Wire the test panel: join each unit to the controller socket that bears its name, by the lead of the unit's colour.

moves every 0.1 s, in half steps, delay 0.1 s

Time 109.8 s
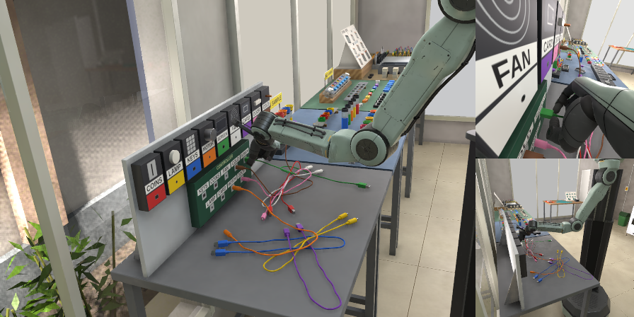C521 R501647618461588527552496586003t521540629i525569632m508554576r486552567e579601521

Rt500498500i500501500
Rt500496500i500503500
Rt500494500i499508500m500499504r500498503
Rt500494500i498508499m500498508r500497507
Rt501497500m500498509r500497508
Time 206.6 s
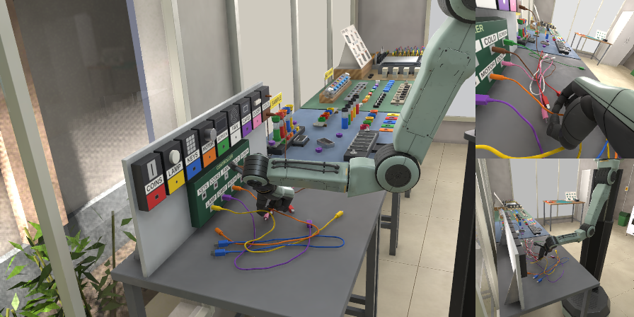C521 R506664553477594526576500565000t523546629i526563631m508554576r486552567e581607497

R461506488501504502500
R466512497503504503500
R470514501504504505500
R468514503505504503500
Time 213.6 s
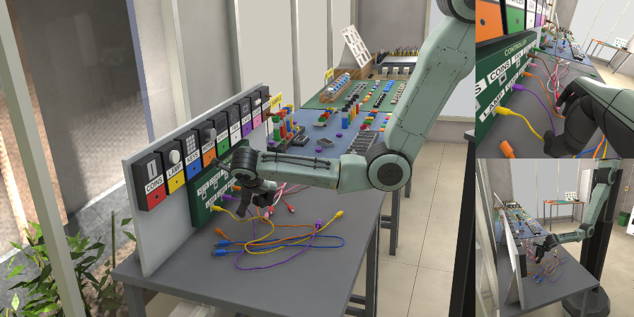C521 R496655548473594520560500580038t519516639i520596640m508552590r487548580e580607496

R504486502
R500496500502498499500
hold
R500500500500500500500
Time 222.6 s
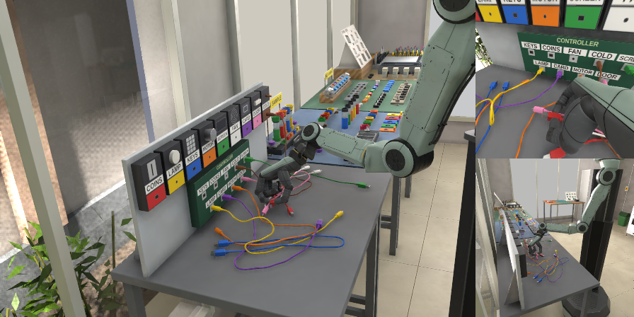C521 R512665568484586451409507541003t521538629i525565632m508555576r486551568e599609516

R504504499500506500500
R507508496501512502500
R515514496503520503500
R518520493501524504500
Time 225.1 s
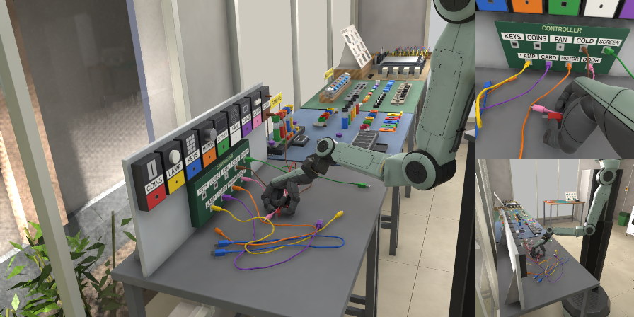C521 R517673567470586459423503564013t524534628i523579630m508552589r486548582e608613504

Ri500499500r500500501
Rt496499500r500501500
R503506497t496500500
R503502497r500501499
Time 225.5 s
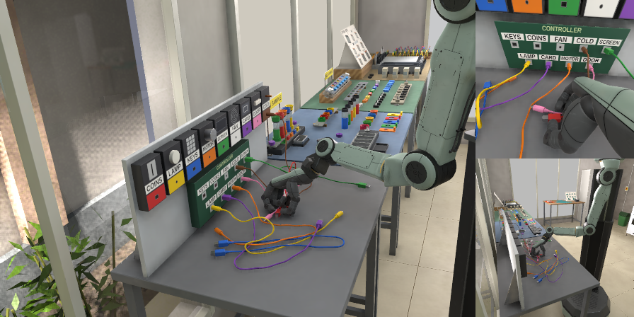C521 R516673567470586459423504564013t523533629i523578631m508552589r487548582e608613504

R503498497
R505496493
R509496492t499500500r500499499
R512498490
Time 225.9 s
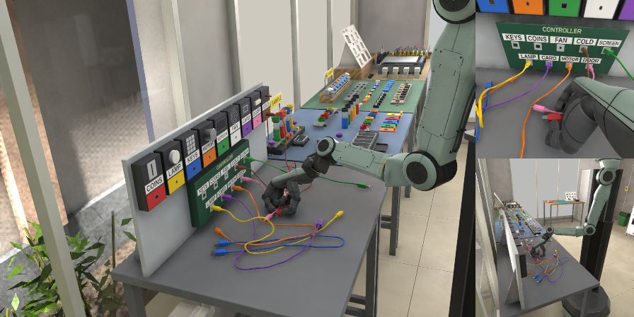C521 R517672566470586458423504563013t520534629i523578630m508552589r486549581e608613503

R514498491500500500500t501501500
R514500491r500500499
R514502491t502501500
R512500493
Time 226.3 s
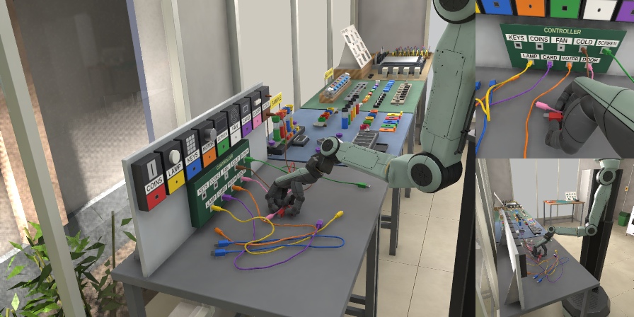C521 R520671564470586458423503563012t521534629i523578630m508552589r486548580e610613501

R507500496t501500500
Rr501500499
hold
hold
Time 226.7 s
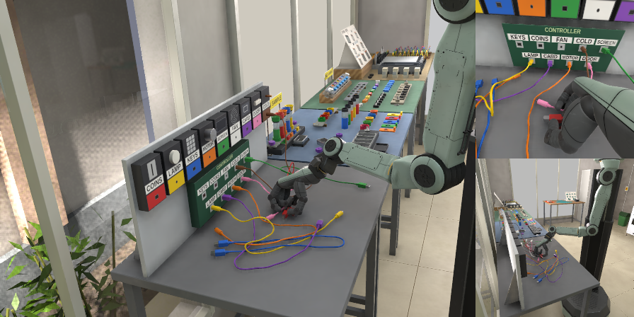C521 R522671563470586458423503563011t522535629i523578630m508552589r487548579e611614499

hold
R502500499
R501502494t500501500i500499500r499500500
R501506492t500507497i501493497m500500498r499500498
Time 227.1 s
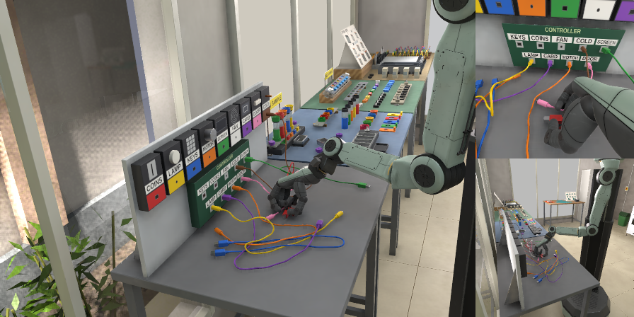C521 R522671563470586458423503563011t522535629i523578630m508552589r487549579e611614499

R501510492t501513495i502487495m500500496r500500496
R502512496500496500500t502517492i503484492
R504510505500490500500t499495502i499505503m500500503r500500503
R507510512500484500500t499494502i499506503m500500503r500500505
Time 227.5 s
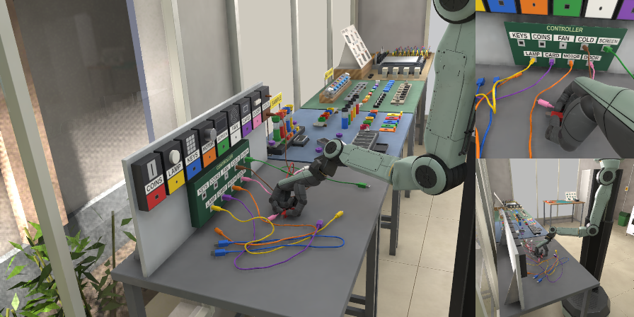C521 R522673562470586458422503562001t523542626i524571628m508552586r487549576e611614499

R506508513500482500500t498492503i499507503m499500503r500500505
R505506512497486500500t498495503i499504502r500500504
R504506507497492500500t498497502m500500501
Rt498499501r500501503
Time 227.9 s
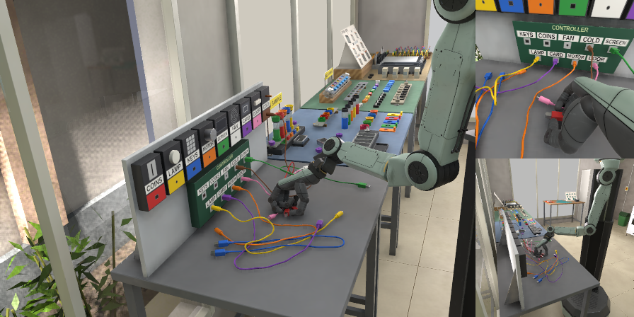C521 R523673564475586455415503552012t523534630i523578631m508552589r487548580e609613504

Rt499500500
Rt499502499
Ri500499500r500501502
Rt499503499i500499499r500501501
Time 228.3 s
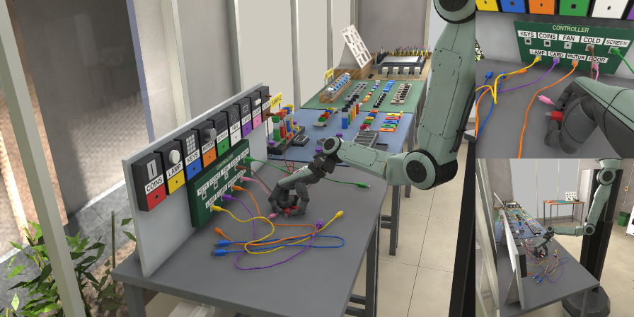C521 R524673564476586456415503552013t522534630i523578632m508552590r487548581e609613505

Ri500498499m500501500
Rt500503499r500501501
hold
Rt500503499
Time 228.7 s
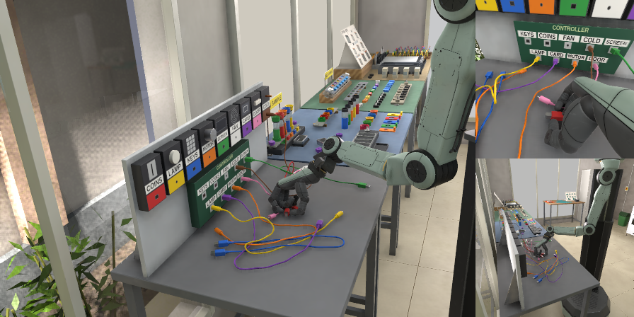C521 R524673564476586456415503552010t522535629i523577631m508553589r486549580e609613505

Rt500503499
Rm499500501
Ri500499499
Rm500499501r500500501
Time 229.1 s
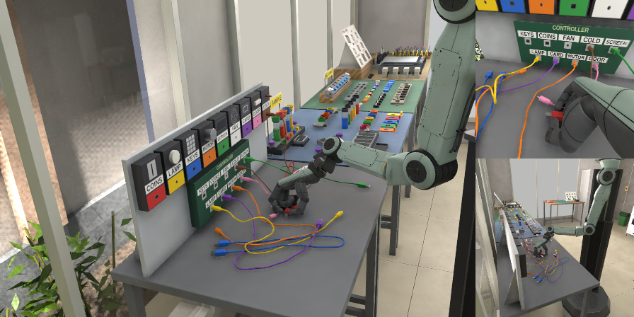C521 R524673564476586456415503552008t522538628i523577631m508553590r486549580e609613505

Rt499500499
hold
Rt500500499
hold
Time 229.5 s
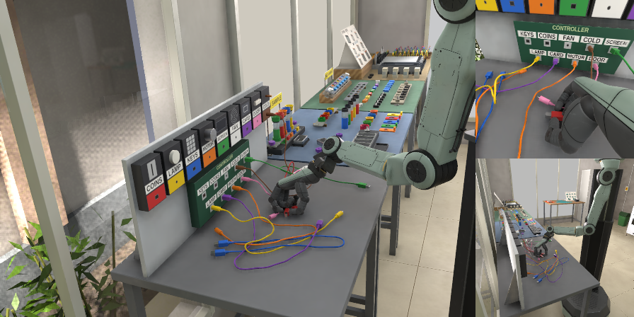C521 R524673564476586456415503552007t522538628i524576630m508552590r486548580e609613505

R500500500502500496500i500500501
R500496500508498494500t500499500
R502494506509492495500t500499501r500501500
R505494512505486496500r500500499
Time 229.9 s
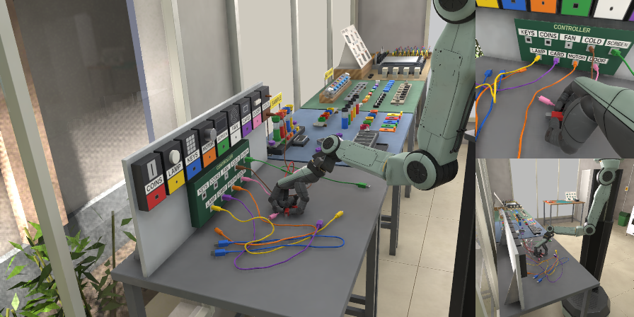C521 R524673564478588458414503552007t522537627i524576631m508552590r486548581e609613504

R503498513497486500500m500501499
R503504510493490504500
R502508506491494505500
R501510502491498505500t499500501
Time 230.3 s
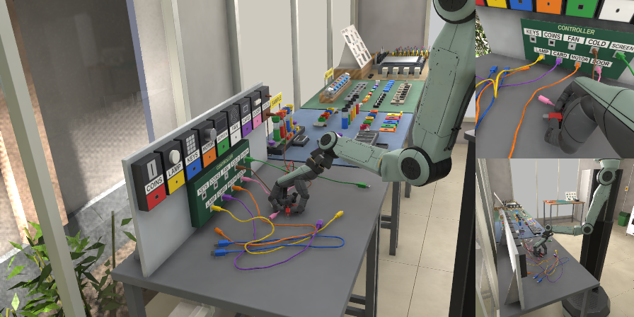C521 R525673567482588456410504543008t523537628i524576631m508553589r486549580e606612509

hold
Rt497499501
R502508499498500501500t496499501
hold
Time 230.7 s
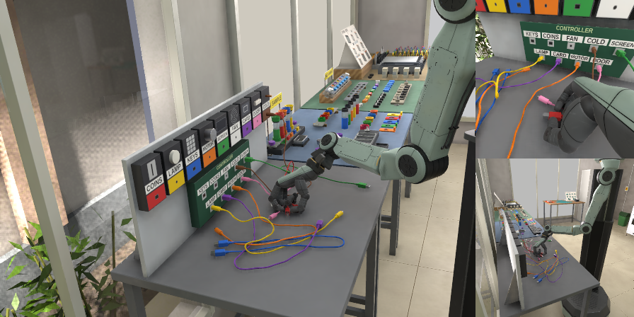C521 R525673567481586453410504543008t525537628i524576631m508553589r486548580e606611511

Rt495499500
R502508499i500500499
Rt496499500
hold
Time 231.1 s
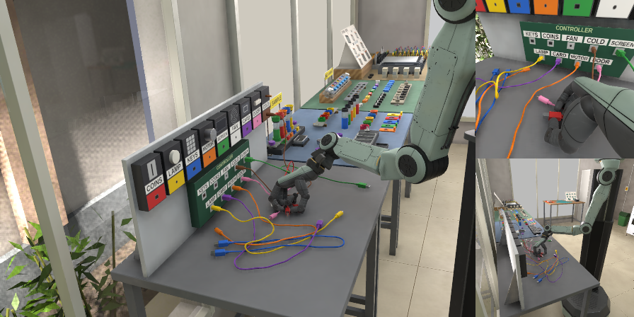C521 R525673567481586453410504543009t522536629i524576630m508553589r486548580e606611511

hold
R499508496504500499500t499502500i500499500
R498508491507500496500t499505500i500496501
R499506493506500498500t500505500
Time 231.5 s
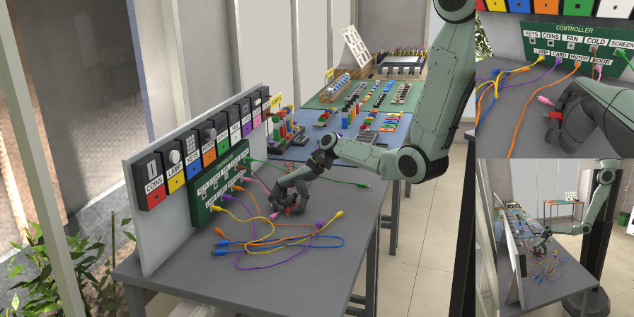C521 R524673567482587455410504543008t522537629i524575630m508553589r486548580e606612509

Ri500495500
Ri501495500
Rt500500499i500497499
Rt501507496i501492496m500500498r500500497
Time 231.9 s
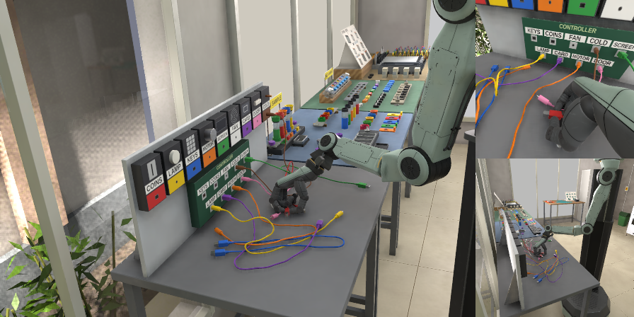C521 R524673566483589457410503543003t522540629i524571631m508553589r486548580e606612508

Rt502513494i503487493m500500496r500500496
Rt502514493i503486492
R499502498m500500496r500500497
Ri502486492m500500496r500500497
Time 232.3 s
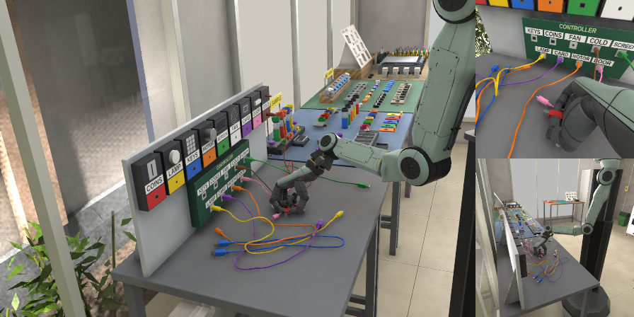C521 R524674566483588457410503543001t523541628i525570630m508553585r486549576e606612508

Rt501514493m500500496r500500497
Rm500500496r500501497
hold
Rm500500497r500501497
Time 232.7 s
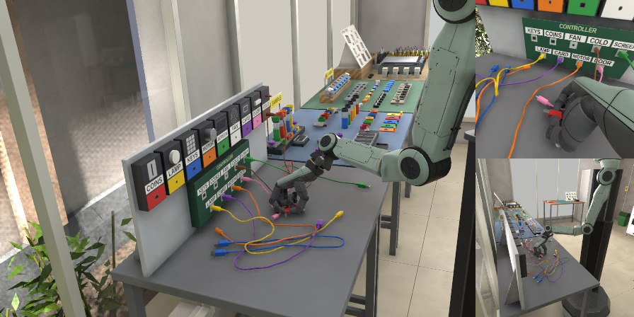C521 R524674566483588457410503543000t523542628i526569631m508553580r486549572e606612508

Rm500500497r500501497
hold
R502500499t502516492i502483491m500501498r500501498
R502496499t502517491i502483490r500501498
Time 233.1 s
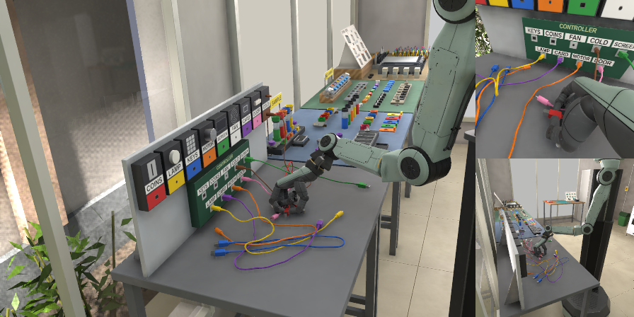C521 R524674566483588457410503543000t522542628i526569631m508553577r486551569e606612508

R499488498t503518491i504482490
R497478497
R495472491
R493470482i504481489
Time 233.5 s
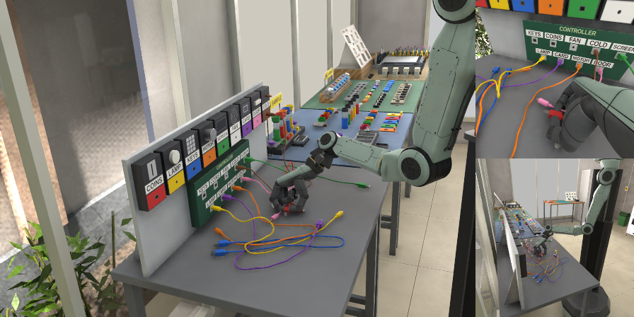C521 R524671566483588457410503543001t522542628i524569631m508554576r486552567e607612508

R492474481
R493480485
R495488491
R498496494
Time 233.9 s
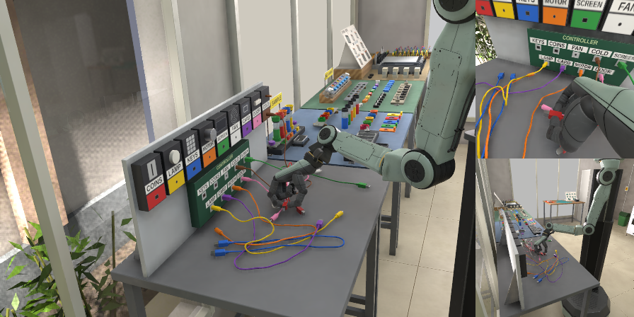C521 R523665562483589457410503543001t522542629i524569631m508554576r486552567e608613505

hold
hold
R497490500496506495500
R493480501493514488500
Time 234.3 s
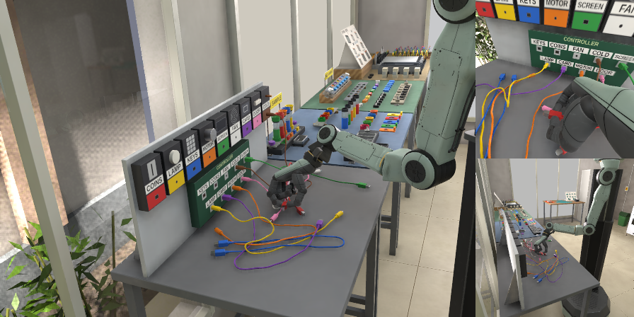C521 R522665561483588456410503543001t522542629i524569631m508554576r486552567e608613505

R490466500489524480500
R488454502486534473500
R484446500479538468500
R482444500473542468500
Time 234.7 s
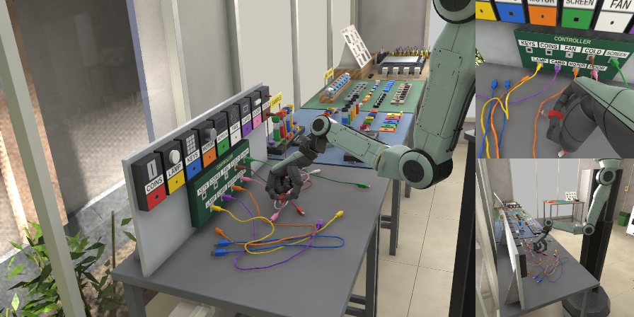C521 R520656561488586450423524560001t522542629i524569631m508554576r486552567e604612507

R480444501470544470500
R478444502469544471500
R473448502467542475500
R464454501464542478500
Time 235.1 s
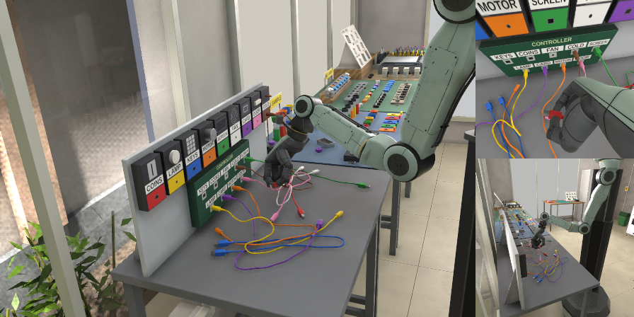C521 R516643561486575436455553572001t522542629i524569632m508554576r486552567e595608516

R456460500462542482500
R450466502462542485500
R447472502460544489500
R447480502458544493500
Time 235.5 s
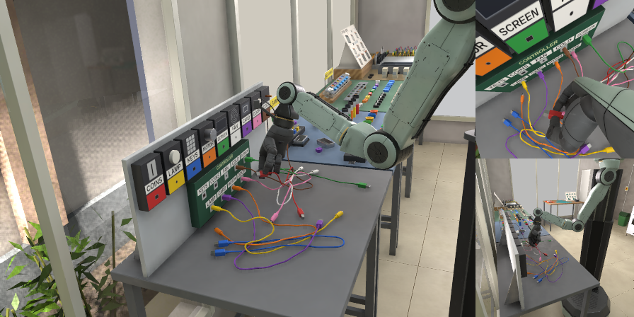C521 R506635560474560424482574564001t522542629i524569632m508554576r486552567e587604523

R449496501458544496500
R452512501459544500500
R454530501460544505500
R459540500461544506500
